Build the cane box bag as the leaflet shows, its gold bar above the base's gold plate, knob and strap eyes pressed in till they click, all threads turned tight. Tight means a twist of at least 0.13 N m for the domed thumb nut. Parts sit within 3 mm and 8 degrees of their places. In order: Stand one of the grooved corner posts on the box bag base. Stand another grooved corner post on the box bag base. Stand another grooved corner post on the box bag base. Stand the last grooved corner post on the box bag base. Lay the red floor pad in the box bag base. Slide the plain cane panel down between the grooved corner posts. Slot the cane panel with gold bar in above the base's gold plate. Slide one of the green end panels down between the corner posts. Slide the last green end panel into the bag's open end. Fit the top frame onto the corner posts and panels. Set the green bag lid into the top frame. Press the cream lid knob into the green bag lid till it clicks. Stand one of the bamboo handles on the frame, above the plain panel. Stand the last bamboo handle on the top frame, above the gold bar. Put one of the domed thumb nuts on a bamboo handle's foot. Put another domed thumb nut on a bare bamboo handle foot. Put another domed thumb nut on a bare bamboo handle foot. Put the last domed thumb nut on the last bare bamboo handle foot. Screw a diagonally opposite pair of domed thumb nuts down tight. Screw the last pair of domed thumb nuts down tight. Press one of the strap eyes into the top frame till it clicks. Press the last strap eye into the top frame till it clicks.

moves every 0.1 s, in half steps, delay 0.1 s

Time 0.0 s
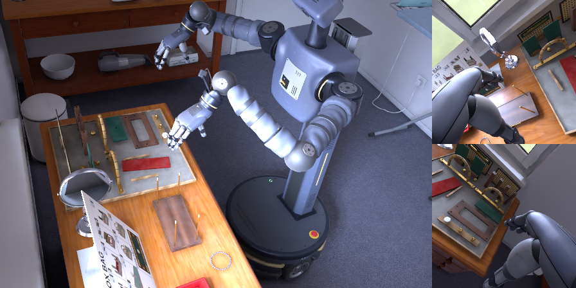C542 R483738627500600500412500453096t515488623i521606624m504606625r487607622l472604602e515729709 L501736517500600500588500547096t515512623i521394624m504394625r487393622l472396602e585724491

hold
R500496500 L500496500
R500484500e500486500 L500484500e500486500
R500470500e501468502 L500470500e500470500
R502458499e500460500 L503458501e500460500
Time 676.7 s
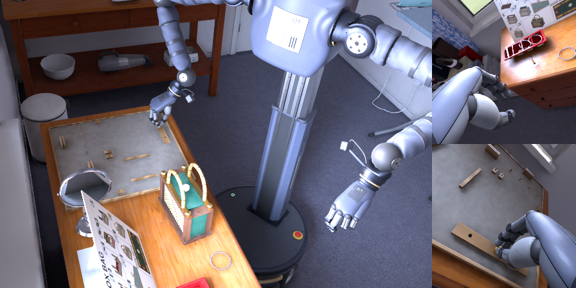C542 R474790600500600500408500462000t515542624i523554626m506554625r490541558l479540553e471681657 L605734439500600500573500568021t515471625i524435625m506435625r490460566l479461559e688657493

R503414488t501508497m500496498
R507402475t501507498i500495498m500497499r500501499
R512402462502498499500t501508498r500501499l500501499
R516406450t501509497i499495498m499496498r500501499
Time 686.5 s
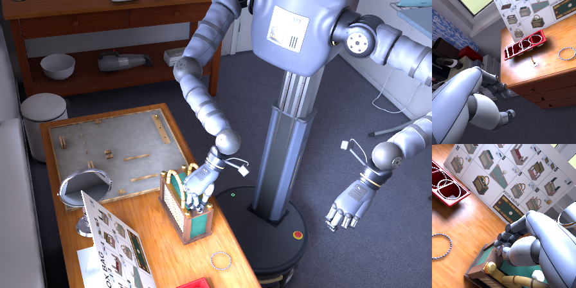C542 R515764471506600493420501440000t516544624i524552625m505552624r490543556l478541551e497703562 L605734439500600500573501568021t515471625i524435625m506435625r490460566l479461559e688657493

R494482507505494491500
R494478507503494492500t500511496
R495482504t500508497i499495498m500496498
Rt499504499i499497499m501498499
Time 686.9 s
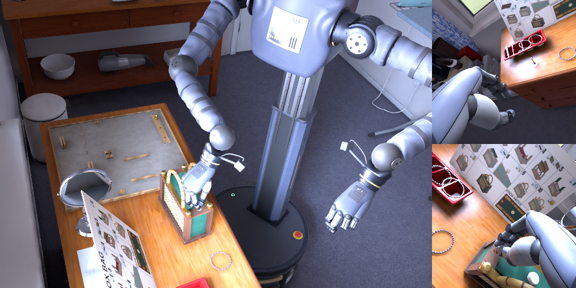C542 R513761472512599497423507436000t516545624i524553625m505551625r490543556l478541551e494702564 L605734439500600500573500568021t515471625i524435625m506435625r490460566l479461559e688657493

Rt499503499i499498499m501499499r500500501l501500501
Rr500499502l501500502
Rl501499502
Rt498502499r500499502
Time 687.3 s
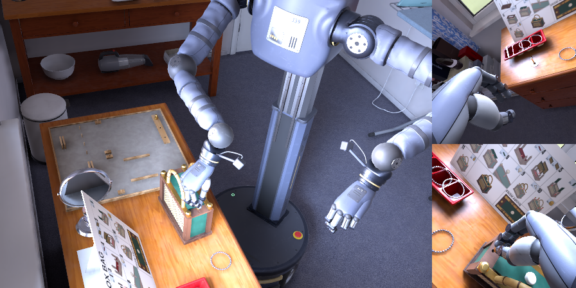C542 R513760472512599497423507436000t517545624i523552625m507552625r490542557l478541552e494702564 L605734439500600500573500568021t515471625i524435625m506435625r490460566l479461559e688657493

R502500504t499503499l500500501
R502502504l500500501
hold
hold
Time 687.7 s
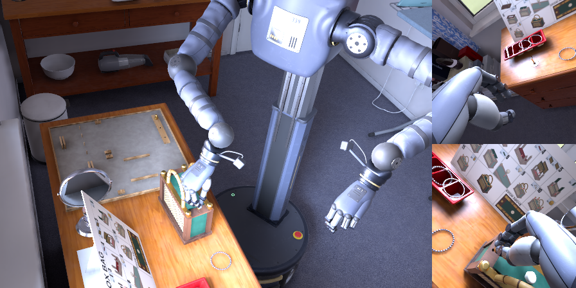C542 R514761472512599497423507436000t517544624i523552625m507552625r490542559l478541553e493702564 L605734439500600500573500568021t515471625i524435625m506435625r490460566l479461559e688657493

hold
R499506498500504504500
R501510497501508506500
R504510498500508504500
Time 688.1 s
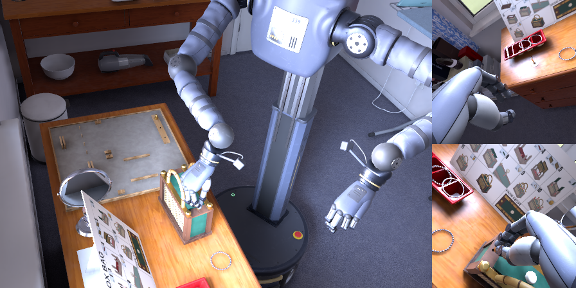C542 R514761472510599496422506438000t517545624i523552625m507552625r490542559l478541553e495703563 L605734439500600500573500568021t515471625i524435625m506435625r490460566l479461559e688657493

R502506499500506504500
hold
R500502500
R500504500
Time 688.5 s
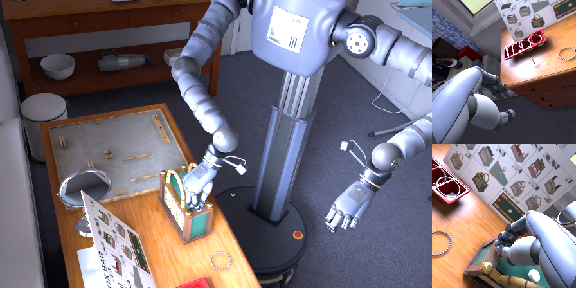C542 R514763472508600496420504441000t517545624i523552625m507552625r490542559l478541553e497703562 L605734439500600500573500568021t515471625i524435625m506435625r490460566l479461559e688657493

R500506500
R500506500500502500500
R500508500
hold
